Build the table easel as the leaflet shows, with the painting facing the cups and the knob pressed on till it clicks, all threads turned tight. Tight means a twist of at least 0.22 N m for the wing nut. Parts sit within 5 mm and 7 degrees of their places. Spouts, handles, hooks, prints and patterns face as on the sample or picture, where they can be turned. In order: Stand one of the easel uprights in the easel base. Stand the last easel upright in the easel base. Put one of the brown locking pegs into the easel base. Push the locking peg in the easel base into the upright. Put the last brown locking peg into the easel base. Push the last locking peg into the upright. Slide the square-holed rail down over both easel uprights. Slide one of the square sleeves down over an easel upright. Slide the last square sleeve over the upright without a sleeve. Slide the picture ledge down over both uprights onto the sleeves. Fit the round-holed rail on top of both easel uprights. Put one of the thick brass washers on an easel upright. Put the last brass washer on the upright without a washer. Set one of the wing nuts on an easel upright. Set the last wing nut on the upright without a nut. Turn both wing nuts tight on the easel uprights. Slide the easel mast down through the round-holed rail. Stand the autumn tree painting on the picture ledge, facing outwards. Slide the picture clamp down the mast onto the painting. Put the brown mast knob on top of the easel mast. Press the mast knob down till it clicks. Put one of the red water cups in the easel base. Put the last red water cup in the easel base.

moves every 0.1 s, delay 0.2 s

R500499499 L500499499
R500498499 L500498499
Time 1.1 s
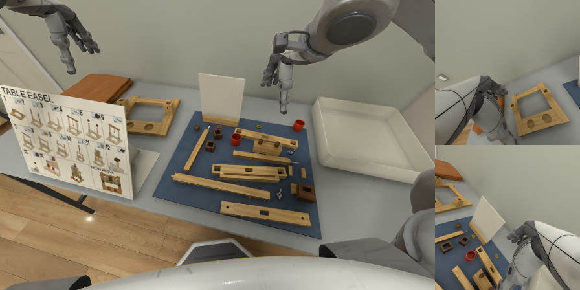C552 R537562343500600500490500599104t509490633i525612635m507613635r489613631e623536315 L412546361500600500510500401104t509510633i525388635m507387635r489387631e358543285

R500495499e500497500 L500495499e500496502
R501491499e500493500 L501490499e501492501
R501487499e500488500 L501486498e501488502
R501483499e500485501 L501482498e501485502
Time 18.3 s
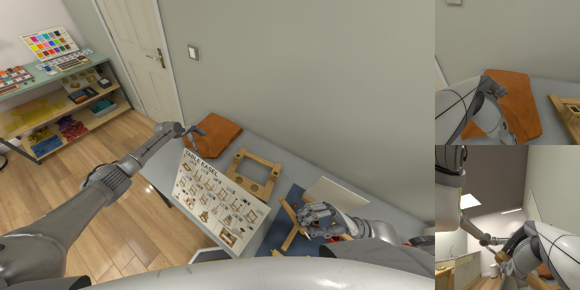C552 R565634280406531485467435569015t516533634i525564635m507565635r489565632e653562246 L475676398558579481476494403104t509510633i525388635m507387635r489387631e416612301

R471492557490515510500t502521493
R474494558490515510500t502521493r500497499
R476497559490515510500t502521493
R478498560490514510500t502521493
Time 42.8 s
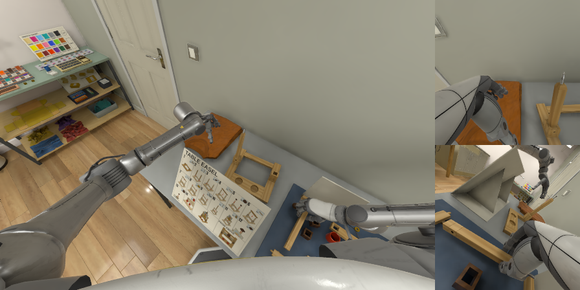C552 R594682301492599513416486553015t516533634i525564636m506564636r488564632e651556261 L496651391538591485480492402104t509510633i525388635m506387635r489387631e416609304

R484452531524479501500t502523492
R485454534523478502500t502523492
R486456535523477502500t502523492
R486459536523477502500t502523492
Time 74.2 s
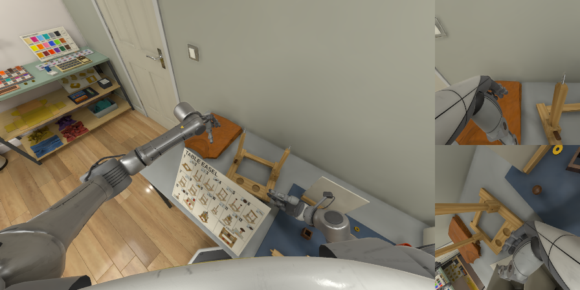C552 R559666315417502556515597519031t515527635i525573636m506574636r489543571e638600221 L496652391538591485480492402104t509510633i525388635m506387635r489387631e416609304

R527489461473509508500t500506499i500497500m500497500r500500499
R527490462473509507500t499495501i500502501m500501501r500500501
R528490464472509506500
R528491466472510504500
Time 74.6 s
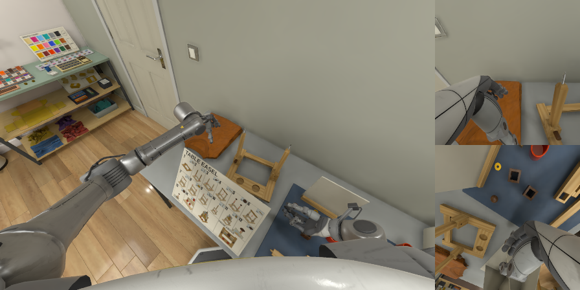C552 R571662298425516564502598478021t516534633i525569635m506571635r489543570e648575221 L496652392538591485480492402104t509510633i525388635m506387635r489387631e416609304

R528492469473511503500
R529493471473511502500e504450529
R529494473473512501500
R529495476473513500500
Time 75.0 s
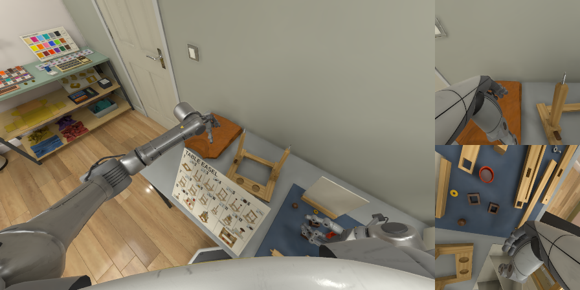C552 R585659282434541564488578438027t515529634i525572635m506572635r489543571e653546231 L496652392538591485480492402104t509510633i525388635m506387635r489387631e416609304

R529496478474514499500
R530497480474514498500
R530498481475515497500
R529499483476516497500
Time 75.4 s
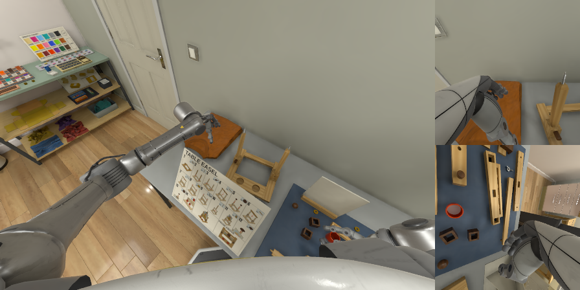C552 R598659273447565555473549417027t515529634i525572635m506572635r489543571e652532244 L496652391538591485480492402104t509510633i525388635m506387635r489387631e416609304

R529501485476517497500
R529502487477518496500
R529504489478519495500
R528506491478520494500
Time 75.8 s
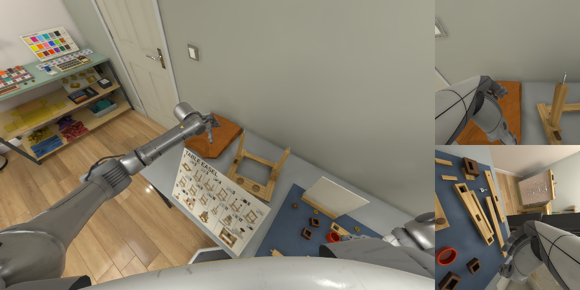C552 R610660267461582542456523413027t515529634i525572635m506572635r489543571e651529248 L496652391538591485480492402104t509510633i525388635m506387635r489387631e416609304

R528508492479522494500
R528509494481523493500
R528511496482523493500
R528514498484523492500
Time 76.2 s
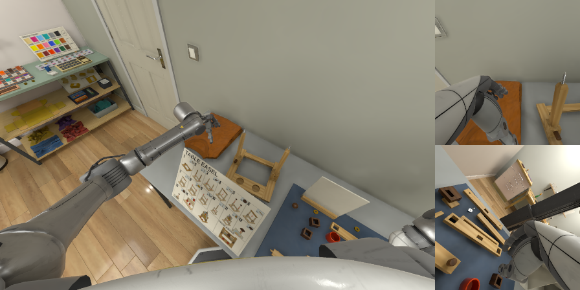C552 R623664262478595523432502427027t515529634i525572635m506572635r489543571e652532247 L496652391538591485480492402104t509510633i525388635m506387635r489387631e416609304

R526520500485523491500
R524523501488521491500
R517523501492515493500
R509519501496508495500
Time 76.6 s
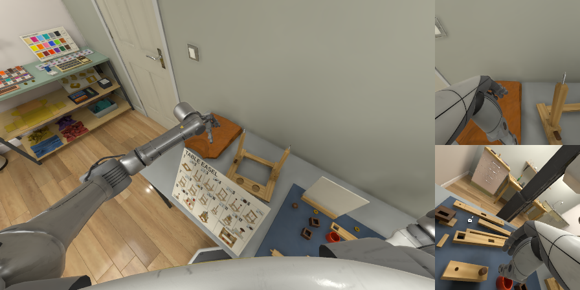C552 R636671262494600505412497454027t515529634i525572635m506572635r489543571e653541244 L496652391538591485480492402104t509510633i525388635m506387635r489387631e416609304

R502511499
hold
R499499499501500499500
hold
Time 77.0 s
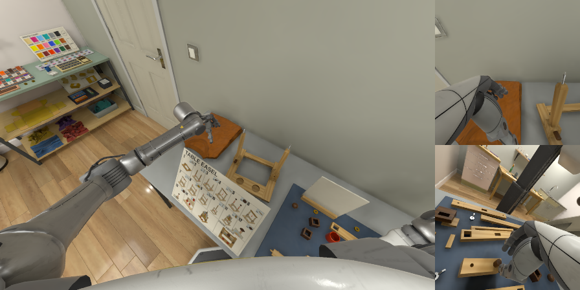C552 R640678262499600500407499463027t515529634i525572635m506572635r489543571e653550243 L496652391538591485480492402104t509510633i525388635m506387635r489387631e416609304

hold
R499503499
R499509499
R499514499
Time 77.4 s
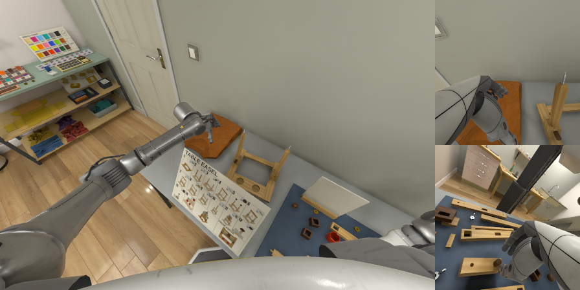C552 R640679262500600500407500464027t515529634i525572635m506572635r489543571e653550243 L496652391538591485480492402104t509510633i525388635m506387635r489387631e416609304

R500516499
R499515499
R499511499
R499507499
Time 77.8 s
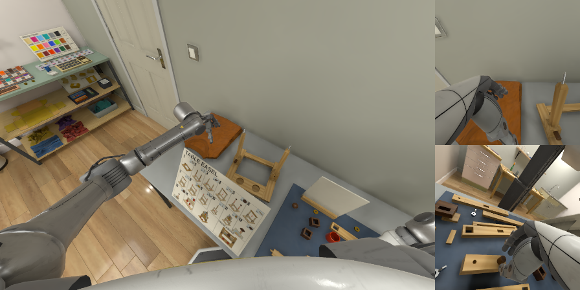C552 R640685262500600500407500464027t515529634i525572635m506572635r489543571e653556242 L496652391538591485480492402104t509510633i525388635m506387635r489387631e416609304

R499504499
R499502499
hold
hold
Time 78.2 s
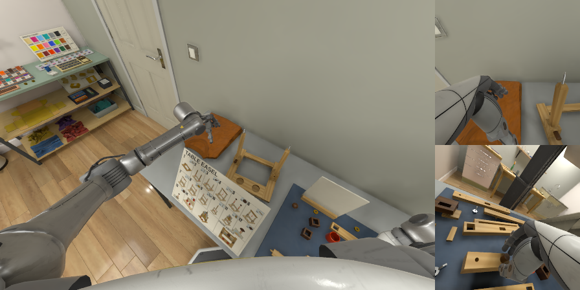C552 R640688262500600500407500463027t515529634i525572635m506572635r489543571e653560241 L496652391538591485480492402104t509510633i525388635m506387635r489387631e416609304

hold
Rt501503500i500496500m500497500
Rt501505500i500495500m500495500
Ri500495500
Rt501504500i500495500m500495500
Rt500503500i500495500m500495500
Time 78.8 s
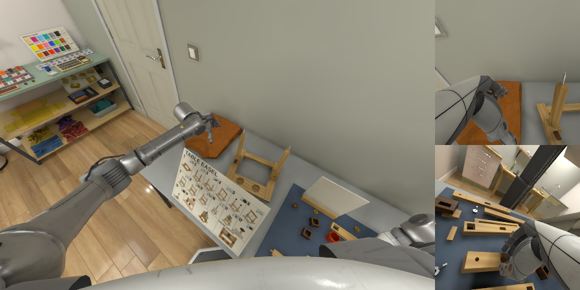C552 R640688262500600500407500463019t516533634i525568636m506569635r489543571e653560241 L496652391538591485480492402104t509510633i525388635m506387635r489387631e416609304

Rt500503501i500494500m500495500
Rt500503501i500494500m500495500
Rt500499500i500494500m500495500
Rt500505498i500497499m500498499
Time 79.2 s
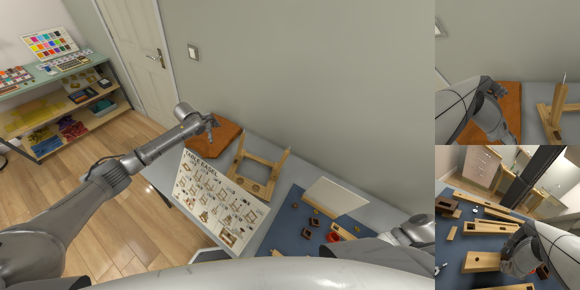C552 R640688262500600500407500463011t516536635i526562636m506563636r489543571e653560241 L496652391538591485480492402104t509510633i525388635m506387635r489387631e416609304

Rt501512496i499496497m500496497r500500498
Rt502519494i498494497m500494496r500500497
Rt502518494i498492497m500493496r500500497
R499495499t501516495r500500497
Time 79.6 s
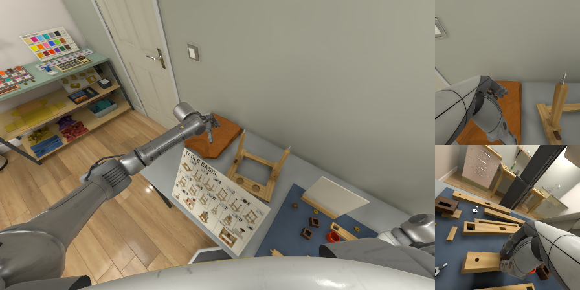C552 R640688262500600500407500463008t516536634i526560636m507562635r489543571e653560241 L496652391538591485480492402104t509510633i525388635m506387635r489387631e416609304

R499487499t501515495m499492496r500500497
R499479499t501515495r500500497
R499474499t501516495r500501497
R499472498t501515495r500501497
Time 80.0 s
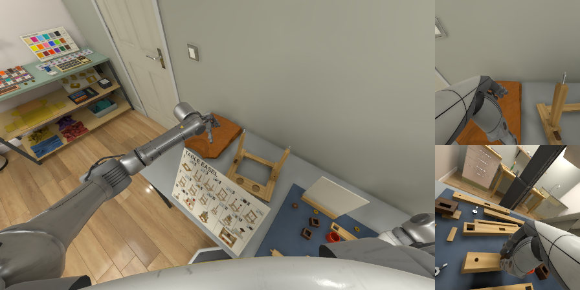C552 R640685262500600500407500464006t517538634i526560635m506562635r489544566e653555242 L496652391538591485480492402104t509510633i525388635m506387635r489387631e416609304

R499471499t501515495r500501497
R493475504503499499500t501515495r500501497
R482483512508497497500t501515495
R470492522514495496500t501515495r500501499
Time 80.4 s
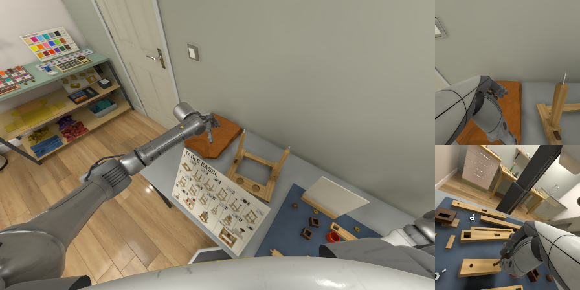C552 R640675262501600500407501463006t517539634i526560635m506562635r489545563e653546243 L496652391538591485480492402104t509510633i525388635m506387635r489387631e416609304

R459501531519494495500t501515495r500501499
R453507537522495495500t501515495
R452510537523496496500t501515495
R452512537524498496500t501515495
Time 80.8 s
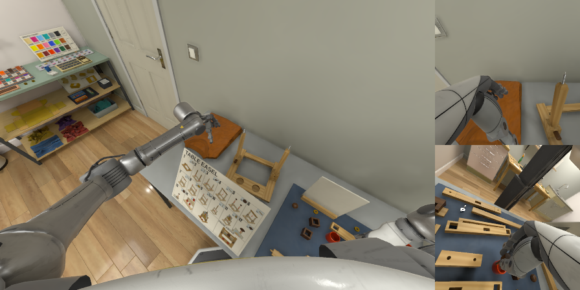C552 R626672274507597523410516459006t517539634i526560635m506562635r489546560e653540244 L496652391538591485480492402104t509510633i525388635m506387635r489387631e416609304

R452513538525500497500t501515495
R452513539525502497500t501515495
R452514538525504497500t501515495
R450514539526506498500t500515495
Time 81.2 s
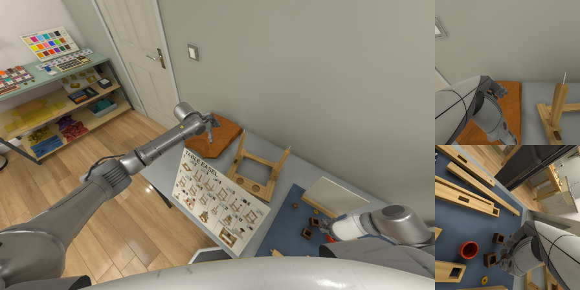C552 R607677292511583554413534466006t517539634i526560635m506562635r489546560e653556239 L496652391538591485480492402104t509510633i525388635m506387635r489387631e416609304

R450515539526508498500t500515495i497491497
R451514540526510497500t500515495
R450515541526512496500t500515495i498491496
R452514541525513496500t500515495
